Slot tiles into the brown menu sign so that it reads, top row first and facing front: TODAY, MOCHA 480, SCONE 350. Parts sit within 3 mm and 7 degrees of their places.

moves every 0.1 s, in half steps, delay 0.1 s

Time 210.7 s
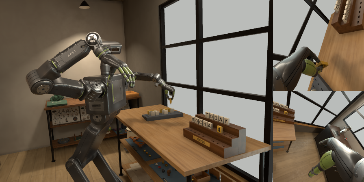C509 R474524466500600500594500465096t515488623i521606624m504606625r487607622l472604602e389516463 L568584669514597520407507535002t515467624i516445625m507455563r490457556l478458551e475531708

B519484436
B519484436
B517485441
B514488450
L498498504 B510491464
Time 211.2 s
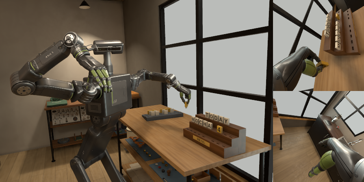C509 R453525448500600501583501444096t515488623i521606624m504606625r487607622l472604602e368516466 L591584624518597517417506556001t515466624i518445626m507455562r490457556l478458551e509531685

B506495482
hold
hold
hold
hold
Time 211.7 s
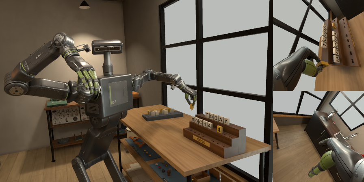C509 R445525444500600501579500439096t515488623i521606624m504606625r487607622l472604602e362516467 L595584611519597515421506561001t515466624i518445626m507455562r490457556l478458551e518531677

Lt503486496i500514495
hold
hold
hold
L502500499500498500500
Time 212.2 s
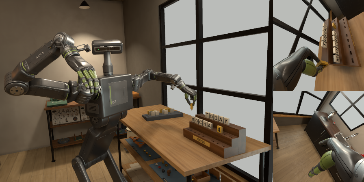C509 R445525444500600500579500439096t515488623i521606624m504606625r487607622l472604602e362516468 L595584611519597515421506561002t516466624i516445626m507455562r490457556l478458551e518531677

L504500489500490500500
L508498474500482500500
L517496450500476500500
L528494427500474500500
L535496406503470500500
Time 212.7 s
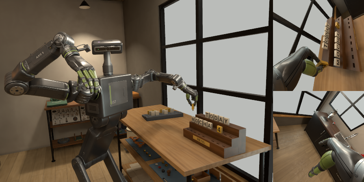C509 R445525445500600500579500439096t515488623i521606624m504606625r487607622l472604602e362516468 L596584605517597517414506551002t516466624i516445626m507455562r490457556l478458551e525533673

L538498391502468499500
L539500386502466499500
L539502388502466499500
L539504388502464499500e582526363
L537508390502464499500e566516355
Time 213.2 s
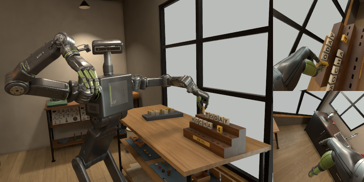C509 R445525444500600500579500439096t515488623i521606624m504606625r487607622l472604602e362516468 L607584577511597522403506523002t516466624i516445626m507455562r490457556l478458551e555544646

L536508388500464497500
L536512391499464498500
L537514392499466498500
L536516401500468497500
L527520422500472497500
